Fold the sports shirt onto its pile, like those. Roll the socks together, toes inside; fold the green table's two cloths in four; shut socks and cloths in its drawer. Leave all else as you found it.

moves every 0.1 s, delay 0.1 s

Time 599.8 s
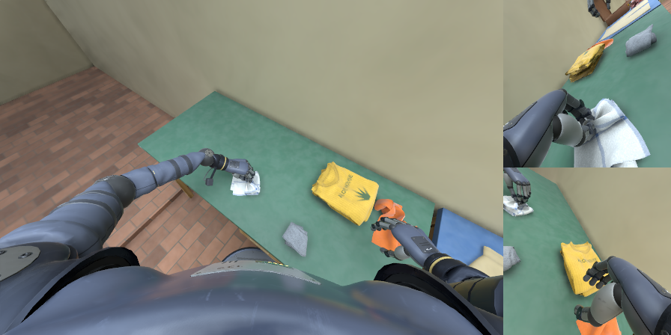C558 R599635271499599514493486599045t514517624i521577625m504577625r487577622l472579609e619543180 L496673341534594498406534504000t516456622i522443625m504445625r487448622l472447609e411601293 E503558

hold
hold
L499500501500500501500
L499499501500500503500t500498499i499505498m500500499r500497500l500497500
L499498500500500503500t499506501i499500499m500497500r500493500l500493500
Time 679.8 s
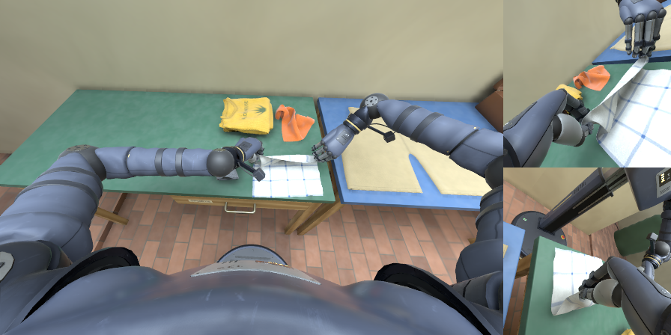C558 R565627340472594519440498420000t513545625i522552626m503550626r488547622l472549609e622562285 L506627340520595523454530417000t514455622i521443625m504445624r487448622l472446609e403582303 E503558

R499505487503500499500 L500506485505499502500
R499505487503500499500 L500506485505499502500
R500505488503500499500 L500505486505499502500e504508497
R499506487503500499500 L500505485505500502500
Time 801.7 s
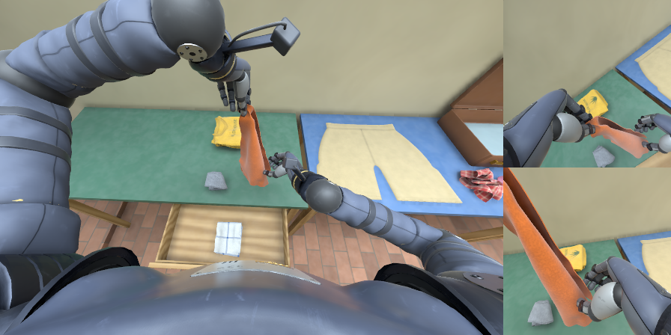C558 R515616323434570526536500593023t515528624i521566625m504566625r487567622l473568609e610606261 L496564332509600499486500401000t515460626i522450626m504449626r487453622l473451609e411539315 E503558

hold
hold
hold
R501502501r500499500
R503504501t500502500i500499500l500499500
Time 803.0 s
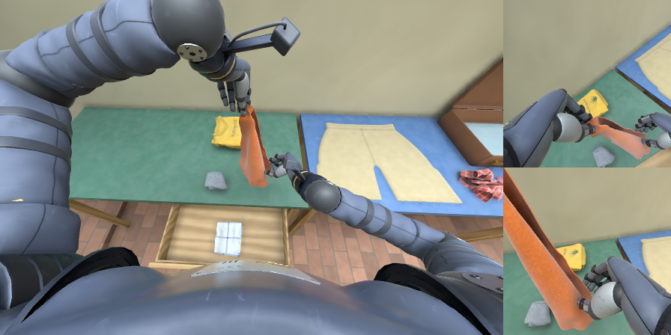C558 R516619325434570526536500593016t515531624i521563625m504563625r488561622l473563609e611606260 L496564332509600499486500401000t515460626i522450626m504449626r487453622l473451609e411539315 E503558

Rt500502500i500499500m500499500
Rt501506498i500497499m500498499r500497500l500497500
Rt500496501i500502500m500501500r500502500l500502500
Rt500502500i500499500m500499500r500499500l500499500
Rt501506499i500497500m500499500r500503500l500503500
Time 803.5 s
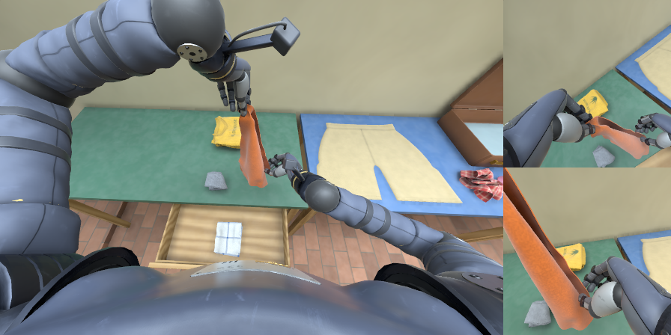C558 R515619325434570526536500593011t515535623i521561624m504562624r488559622l473561609e611606260 L496564332509600499486500401000t515460626i522450626m504449626r487453622l473451609e411539315 E503558

Rt501512496i500494498m500497499r500498500l500498500
Rt500495501i500501501m500500501r500503500l500503500
Rm500501501
Rt499489503
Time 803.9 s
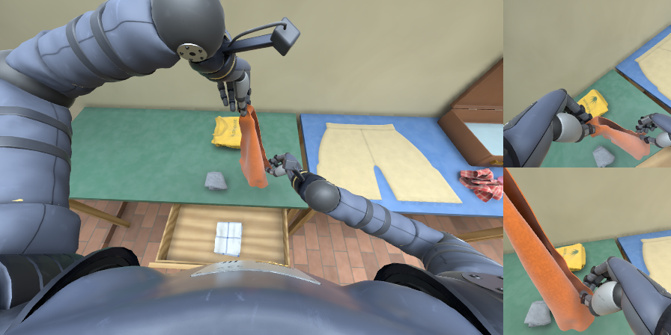C558 R515619325434570526536500593005t516539622i521559625m504560625r487560622l473562609e611606260 L496564332509600499486500401000t515460626i522450626m504449626r487453622l473451609e411539315 E503558

Rt499496501
hold
hold
hold
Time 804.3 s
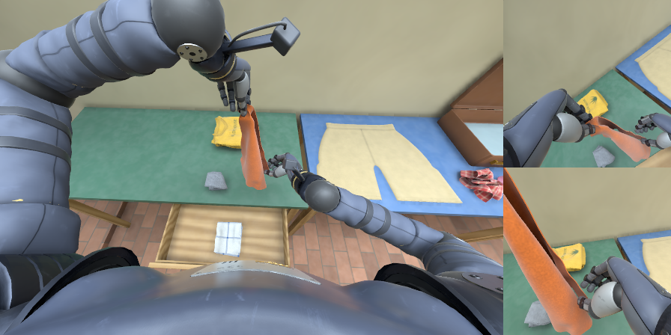C558 R515619325434570526536500593014t515532624i521561626m504561625r487562622l473564609e611606260 L496564332509600499486500401000t515460626i522450626m504449626r487453622l473451609e411539315 E503558

hold
hold
hold
hold
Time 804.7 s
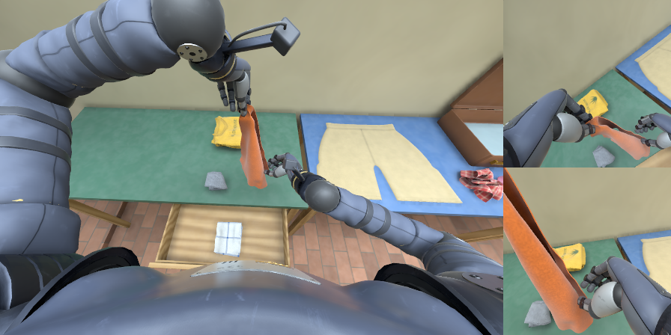C558 R515619325434570526536500593014t515532624i521561626m504561625r487562622l473564609e611606260 L496564332509600499486500401000t515460626i522450626m504449626r487453622l473451609e411539315 E503558

hold
hold
hold
hold
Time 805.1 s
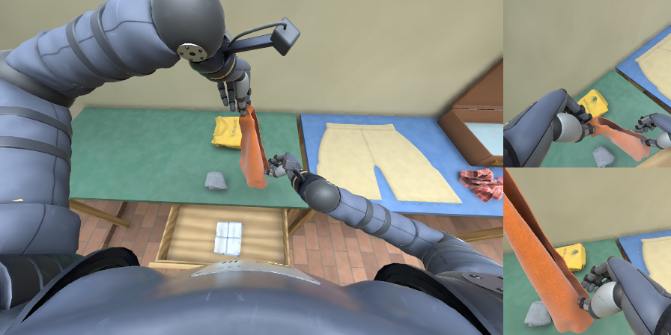C558 R515619325434570526536500593014t515532624i521561626m504561625r487562622l473564609e611606260 L496564332509600499486500401000t515460626i522450626m504449626r487453622l473451609e411539315 E503558

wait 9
Rt500501500i500498500m500499500r500498500l500499500
Rt501503499i500498499l500498500
Rt501508498i500495498m500498499r500495500l500496500
R500499500t500501500i500499500m500499500l500496500
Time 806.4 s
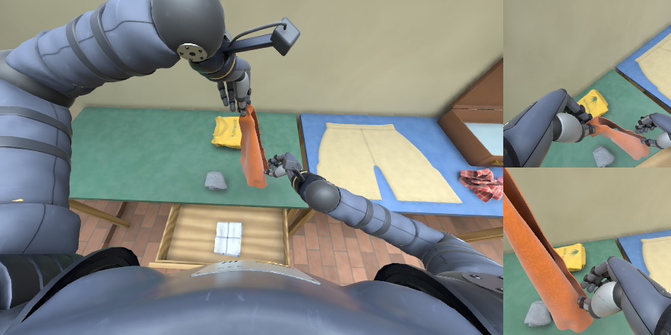C558 R515619325434570526536500593012t515533624i521560625m504561625r487561622l473563609e611606260 L496564332509600499486500401000t515460626i522450626m504449626r487453622l473451609e411539315 E503558

Rt500503500i500498500m500499500
Rt500506498i500496499m500498499
Rt500501501i500499500m500497500
Rt500501500i500499500m500499500
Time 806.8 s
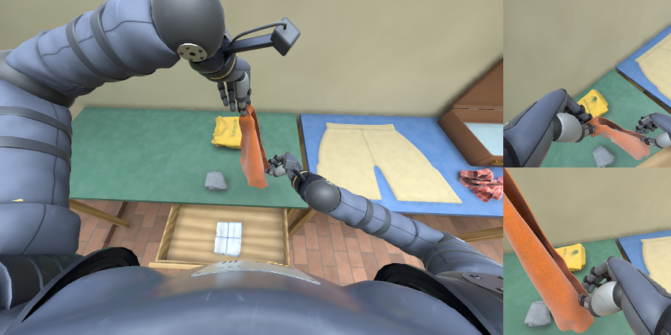C558 R515619325434570526536500593005t515538623i521557625m504559625r487557622l472559609e611606260 L496564332509600499486500401000t515460626i522450626m504449626r487453622l473451609e411539315 E503558

Rt500504499i500498500m500499500r500497500l500496500
Rt501511496i499493498m500497499r500495500l500495500
hold
R499500500m500497499
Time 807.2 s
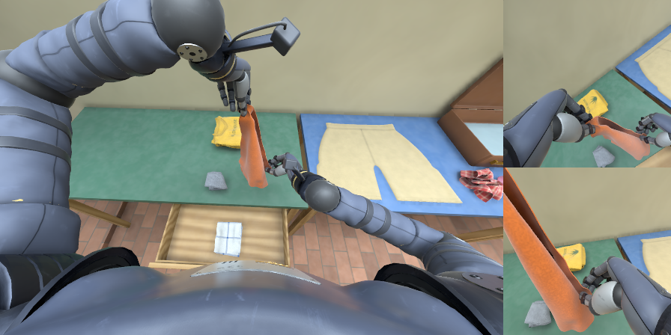C558 R515619325434570526536500593000t515541623i521555625m504557625r487555622l472556609e611606260 L496564332509600499486500401000t515460626i522450626m504449626r487453622l473451609e411539315 E503558

Rt502508497i500494498l500499500
Rl500499500
Rt502508497m500499500
Rr500499500
